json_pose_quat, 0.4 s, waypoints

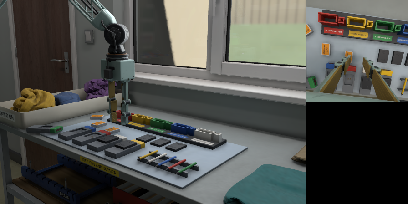R 487 -674 80, 0 0 -100, -1 -100 0, 52. Base. Camera -407 -1638 439, 74 64 -22, 66 -75 0
{"arm": {"position": [0.487, -0.674, 0.080], "rotation": [0.001, 1.000, -0.003, 0.000], "gripper": 0.052}, "base": [0.000, 0.000, 0.000]}

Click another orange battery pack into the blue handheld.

{"arm": {"rotation": [0.000, 1.000, -0.003, 0.001]}, "base": [0.000, 0.044, 0.000]}
